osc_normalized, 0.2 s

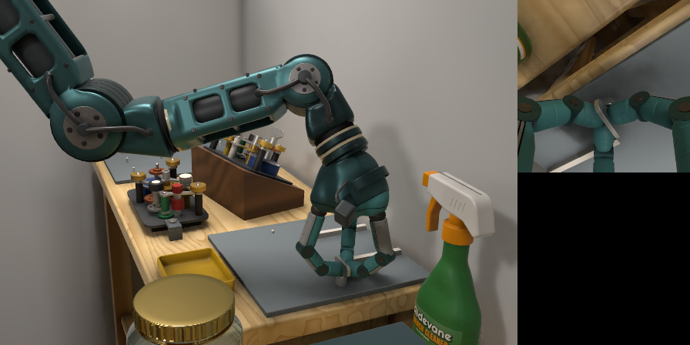R 575 -50 22, 0 0 -100, -74 67 0, 3, tips 0 -8 135, 11 6 137, -7 4 136. Base. Camera 458 -701 379, 1 95 -32, 100 -1 1

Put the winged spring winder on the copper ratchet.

[0.000, 0.000, 0.017, 0.000, 0.000, 0.000, 1.00, 0.000, 0.000, 0.000, 0.000, 0.000, 0.000, 0.000, 0.000, 0.000, 0.000, 0.000, 0.000]
